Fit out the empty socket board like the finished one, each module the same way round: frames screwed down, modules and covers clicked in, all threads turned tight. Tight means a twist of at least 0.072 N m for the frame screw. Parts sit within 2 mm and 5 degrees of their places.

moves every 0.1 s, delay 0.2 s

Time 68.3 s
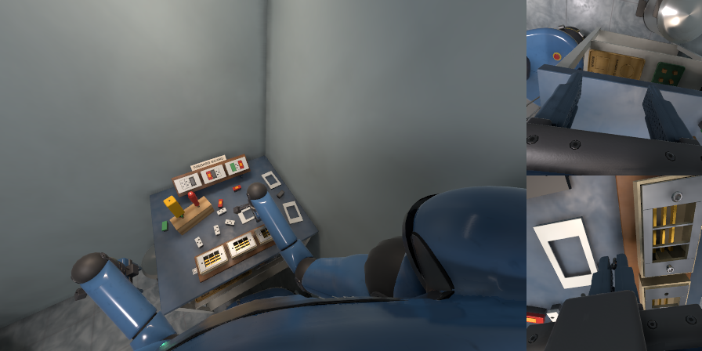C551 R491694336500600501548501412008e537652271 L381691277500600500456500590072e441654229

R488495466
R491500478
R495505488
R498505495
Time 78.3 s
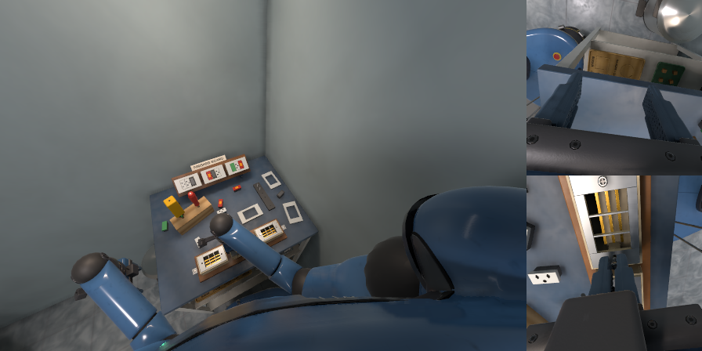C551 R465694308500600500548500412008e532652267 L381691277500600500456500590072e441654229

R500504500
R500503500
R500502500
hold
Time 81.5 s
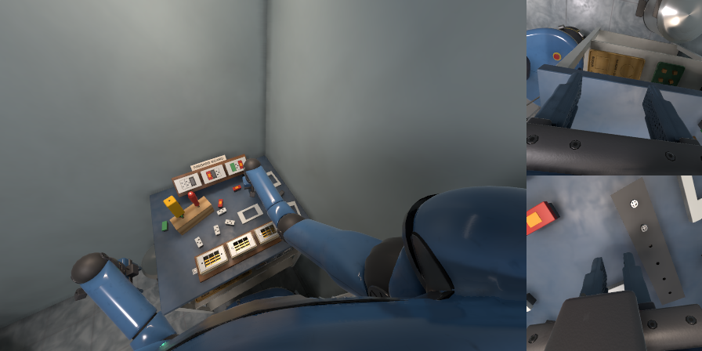C551 R487699388496599511596500529023e523633310 L381691277500600500456500590072e441654229

R505501523502488500500
R502500512501494501500
R501499505501497501500
hold
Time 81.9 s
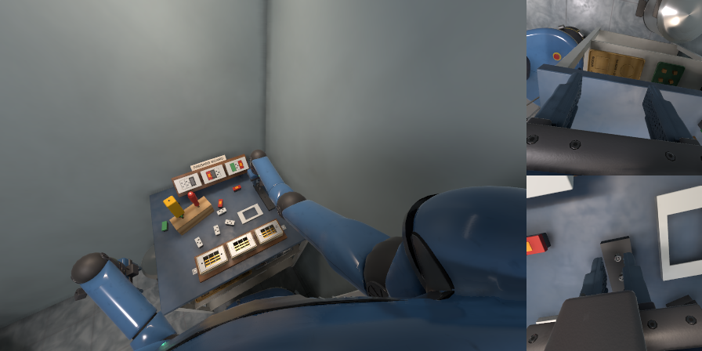C551 R490700400493599512588500547023e523624320 L381691276500600500456500590072e441654229

hold
hold
R499505500500503499500
R500511500500506499500
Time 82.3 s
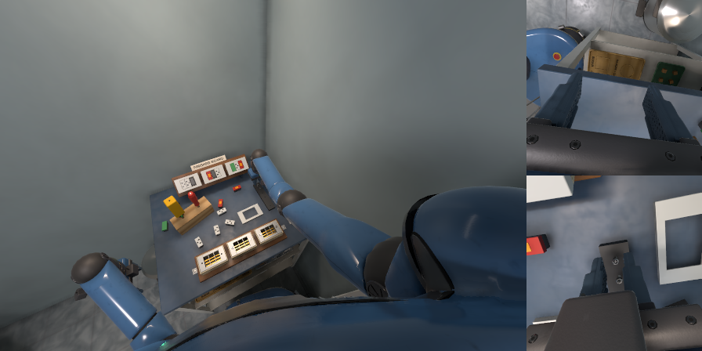C551 R491700400493599512588500548023e523624320 L381691277500600500456500590072e441654229

R500512500500504500500
R500510500
R500505500
hold
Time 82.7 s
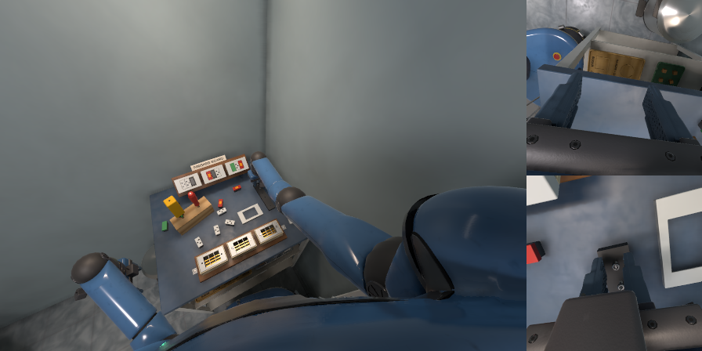C551 R491705400494599513590500543023e522621322 L381691277500600500456500590072e441654229

hold
R500500500500500500484
hold
hold
hold
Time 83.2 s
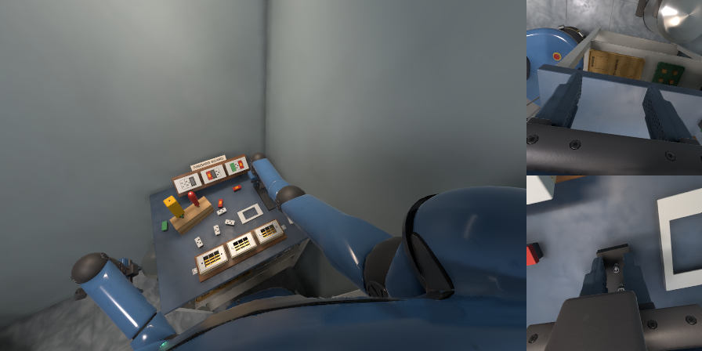C551 R490705400494599513590500543023e521620323 L381691277500600500456500590072e441654229

hold
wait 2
R500500499500500500497
hold
hold
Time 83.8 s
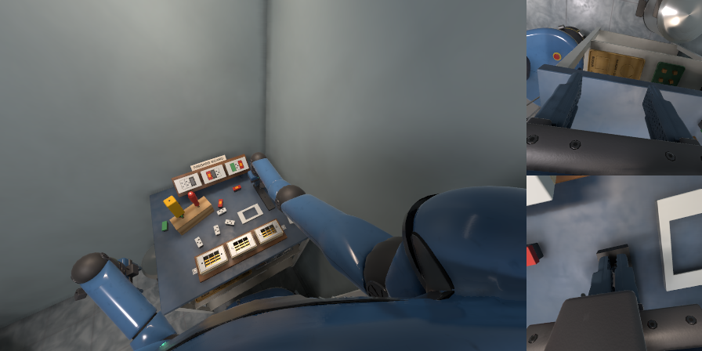C551 R490705400494599513590500543008e521620323 L381691277500600500456500590072e441654229

R500489500
R500480498
R496481488
R491487475
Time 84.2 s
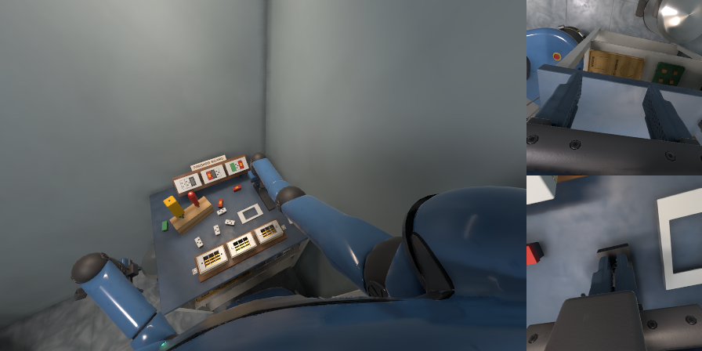C551 R490702400494599513590500543008e522623320 L381691277500600500456500590072e441654229

R486492463
R483495455500499500500
R482496451
R481496450499499500500
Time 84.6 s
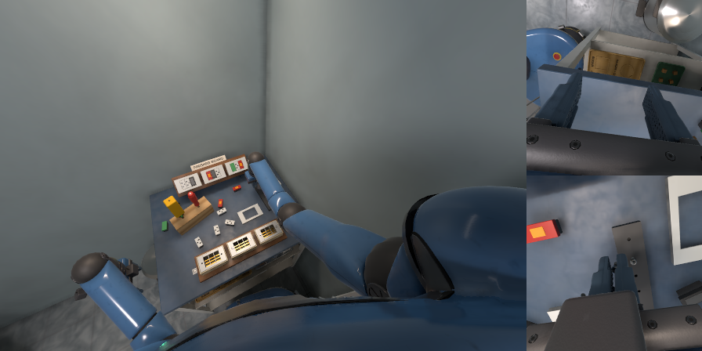C551 R486697388494599513590500544008e523636306 L381691277500600500456500590072e441654229

R481497450
R481497450
R481497450500499500500
R481496451
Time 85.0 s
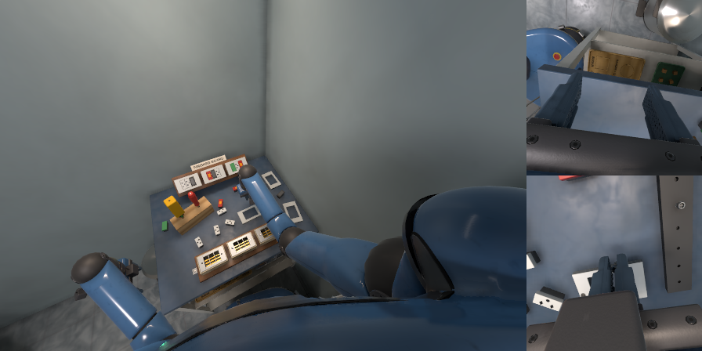C551 R478695366494599513589500545008e525645290 L381691277500600500456500590072e441654229

R481496451499499500500
R482496451499499500500
R482496451
R481496451500499500500
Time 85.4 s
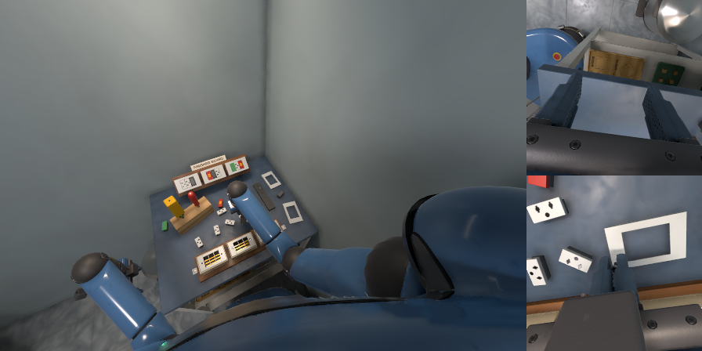C551 R469693345494599513589499546008e527649278 L381691277500600500456500590072e441654229

R481496451
R482497451499499500500
R482497452
R483499456
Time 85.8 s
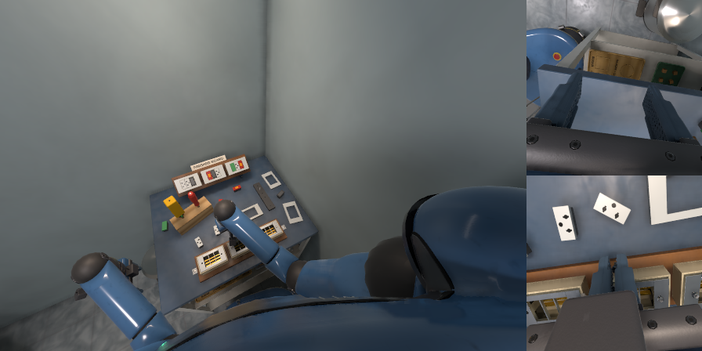C551 R461691323494599513588499547008e528651270 L381691277500600500456500590072e441654229

R487502467
R492504478499499501500
R495504488
R498502495
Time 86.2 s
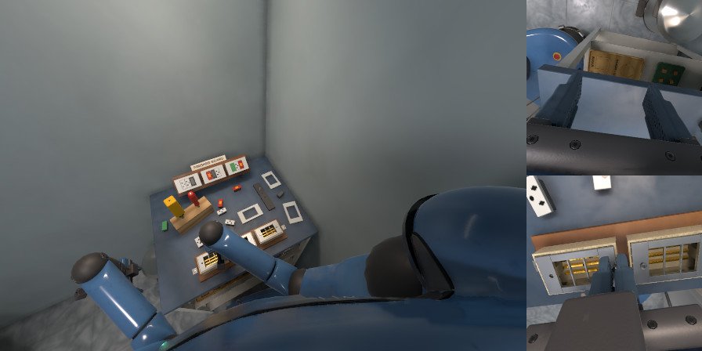C551 R455692306494599513588499547008e529652266 L381691277500600500456500590072e441654229

hold
hold
hold
R499502501
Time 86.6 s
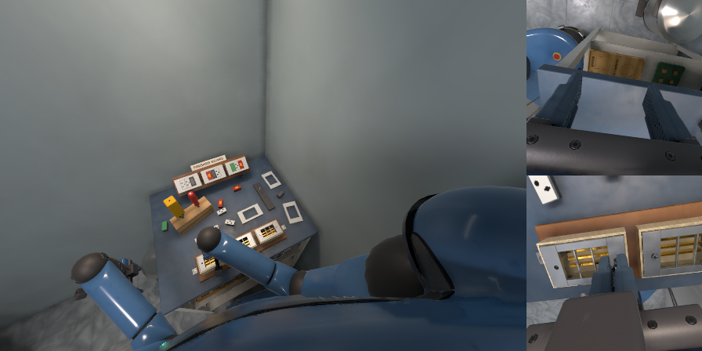C551 R454693304493599512588500548008e529652265 L381691277500600500456500590072e441654229

R499504501
R500505500
R500505500
R500504500
R500504500
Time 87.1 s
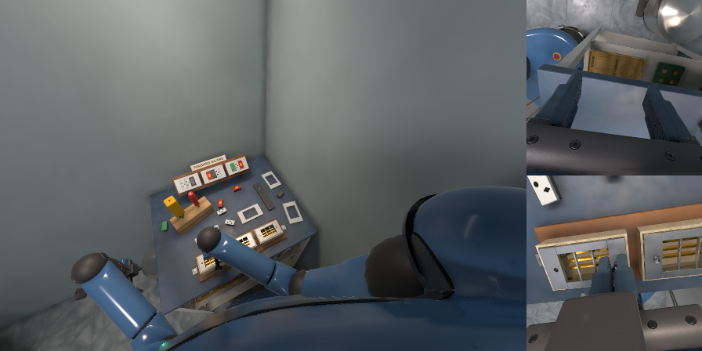C551 R453694304493599512588500548008e529652265 L381691277500600500456500590072e441654229

R500504500
R500504500
hold
hold
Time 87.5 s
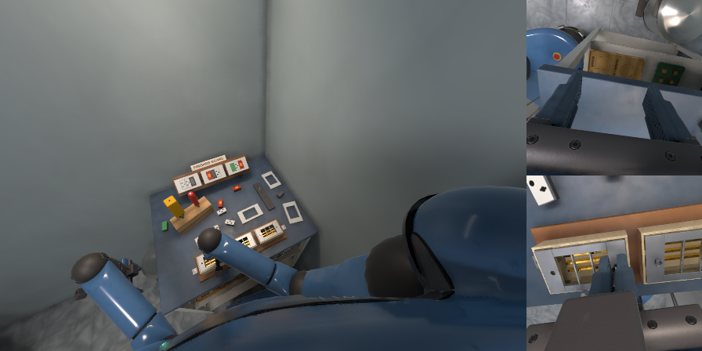C551 R453696304493599512588500548008e529652265 L381691277500600500456500590072e441654229

hold
R500501500
R500503500500500500512
hold
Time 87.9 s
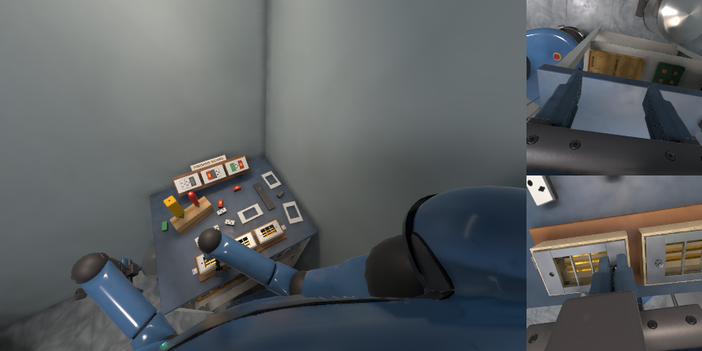C551 R454697304493599512588500548008e530652265 L381691277500600500456500590072e441654229

L500500500
hold
R500499500
R501493501
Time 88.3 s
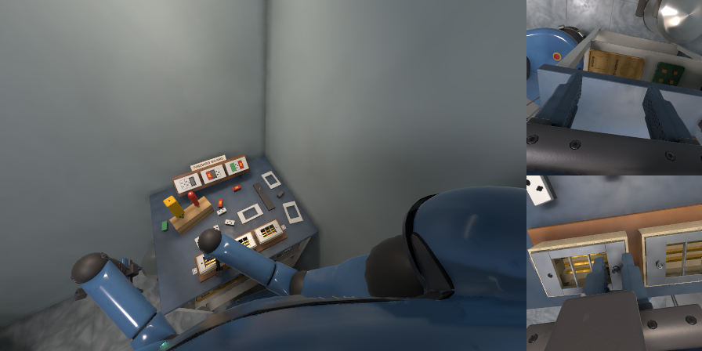C551 R453698304493599512588500548020e530652265 L381691277500600500456500590072e441654229

R503488505
R507491515
R511497525499500499503
R516501535498500499500
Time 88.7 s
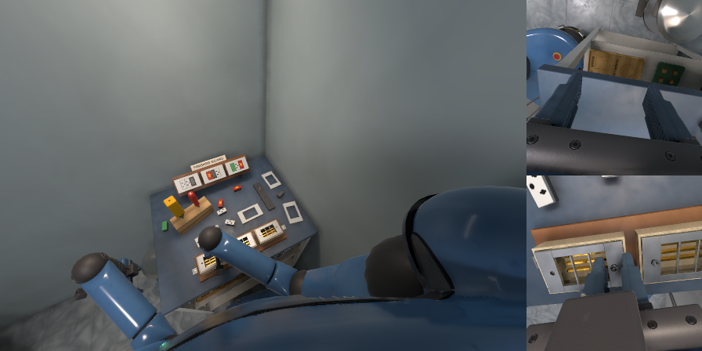C551 R454694306493599512588500548020e529652265 L381691277500600500456500590072e441654229

R519503542498500499500
R521503544
R521502544499500499500
R520503544499500498500
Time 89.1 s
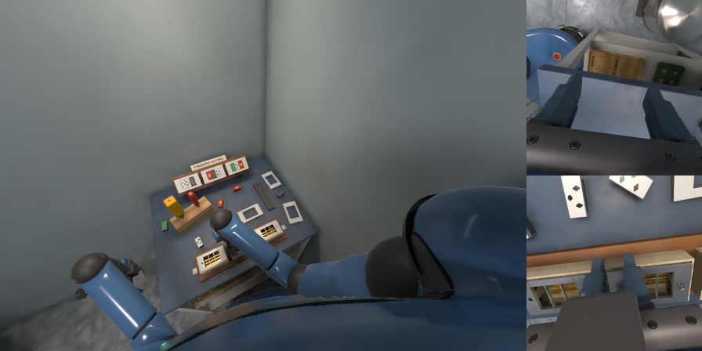C551 R463695324494599509588501548023e529651271 L381691277500600500456500590072e441654229

R520503544499500499500
R520503544499500499500
R520503545499500498500
R520502545499500499500
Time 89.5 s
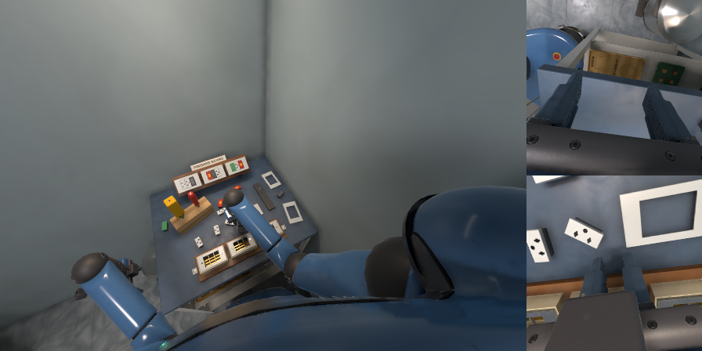C551 R472697344496600506588500548023e527648281 L381691277500600500456500590072e441654229

R521502544498501499500
R521502543
R520502544499500499500
R520503544499500499500
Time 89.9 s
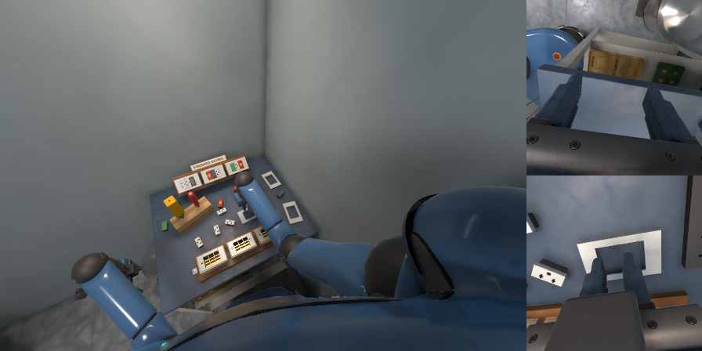C551 R481698363498600504588500548023e525643293 L381691277500600500456500590072e441654229

R520503544499500499500
R519502542499500499500
R518501539499500499500
R514501530
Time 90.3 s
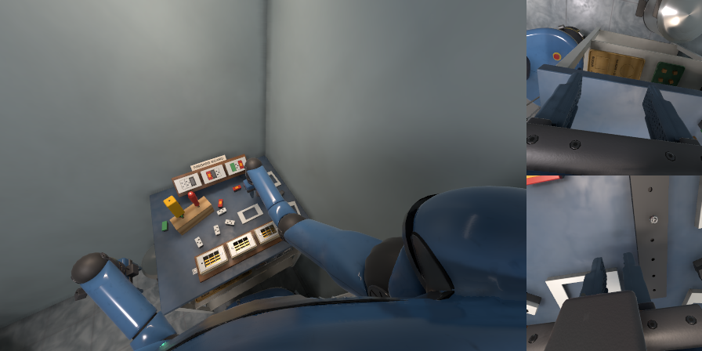C551 R490699383499600501588500548023e523633310 L381691277500600500456500590072e441654229

R509501519500500499500
R505500510
R502499504
R500500501
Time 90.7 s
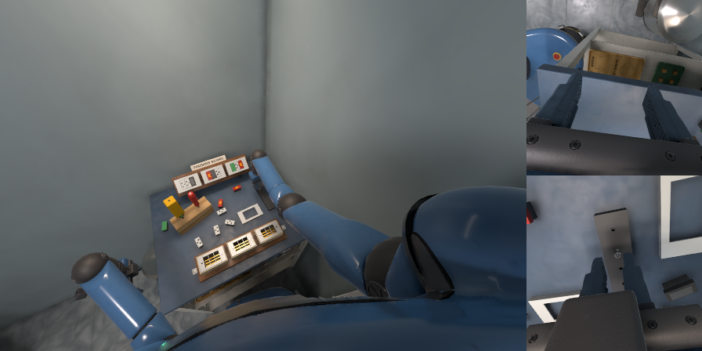C551 R494700392500600500588500548023e523624319 L381691277500600500456500590072e441654229

hold
hold
R500505499
R500511499
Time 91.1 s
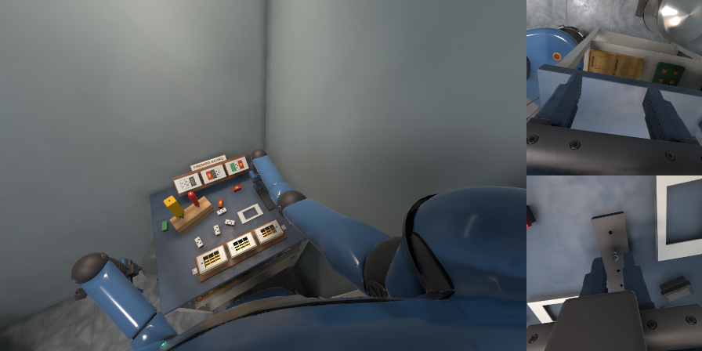C551 R494700393500600500588500548023e523624320 L381691277500600500456500590072e441654229

R500512500
R500510500
hold
hold
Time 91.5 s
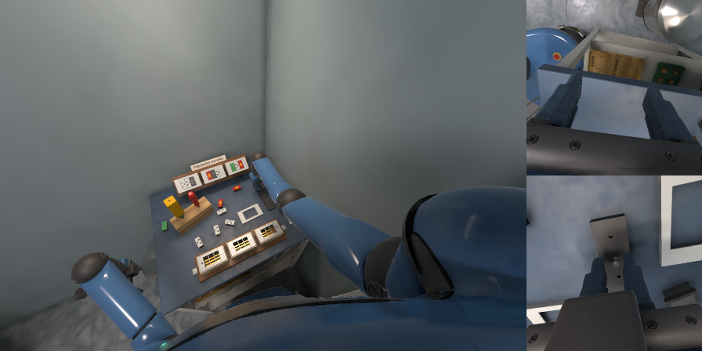C551 R495705393500600500588500548023e522622321 L381691277500600500456500590072e441654229

R500500500
R501500499500500500484
hold
R500500500
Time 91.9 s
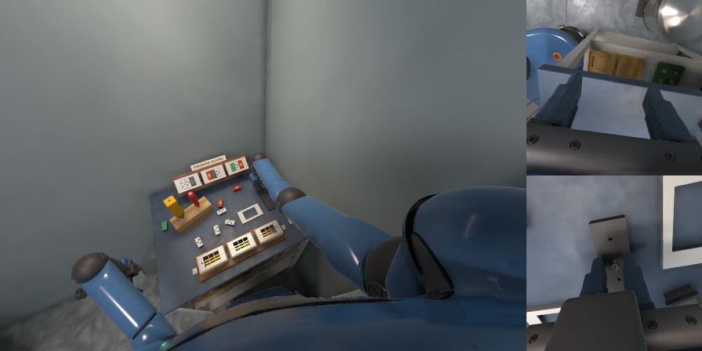C551 R495705393500600500588500548023e522622321 L381691277500600500456500590072e441654229

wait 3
R500500500500500500497
hold
hold
R500490500
R499480498
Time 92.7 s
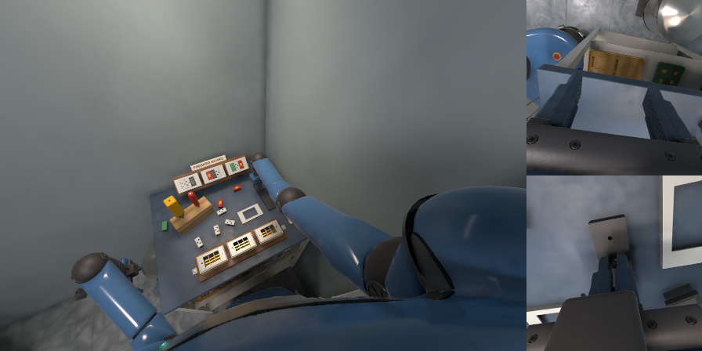C551 R495705393500600500588500548008e522622322 L381691277500600500456500590072e441654229

R494481489
R487487479
R481492467
R476495459
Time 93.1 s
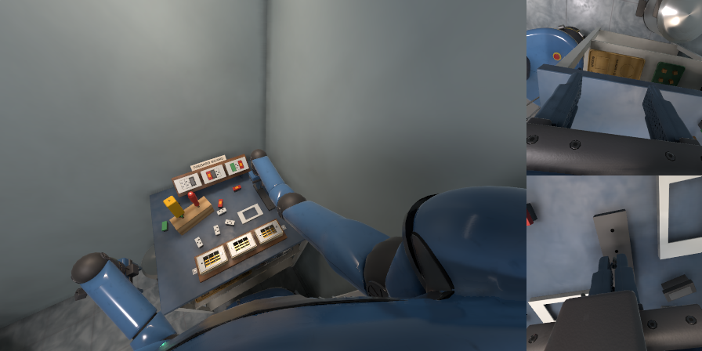C551 R493698389500600500588500548008e523629315 L381691277500600500456500590072e441654229

R473497454
R473497454
R473497454
R473497454
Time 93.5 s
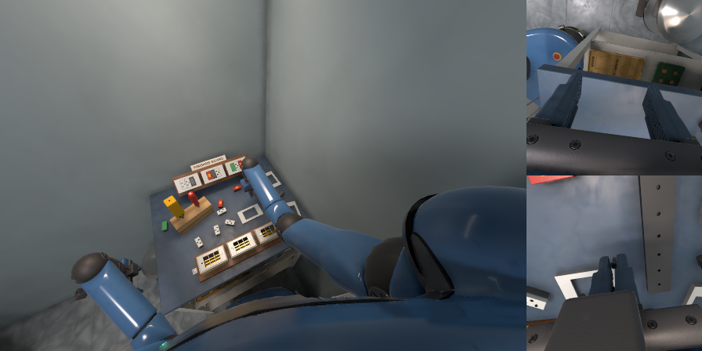C551 R483696374500600501588499548008e522637304 L381691277500600500456500590072e441654229

R473497454
R473496455
R473496455
R474497454
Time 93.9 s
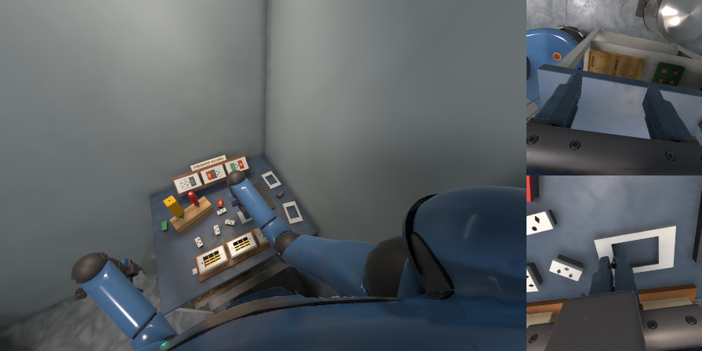C551 R470695351500600501588499548008e520644288 L381691277500600500456500590072e441654229

R473497454
R473496455
R473496455
R473497455
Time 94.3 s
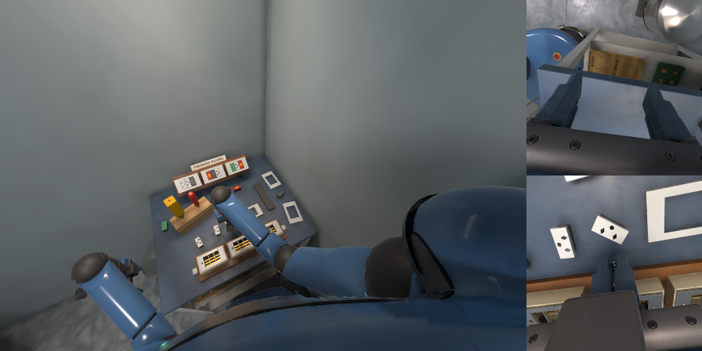C551 R458693331500600501588499548008e518646280 L381691277500600500456500590072e441654229

R473496455
R473496455
R474497456
R476499458
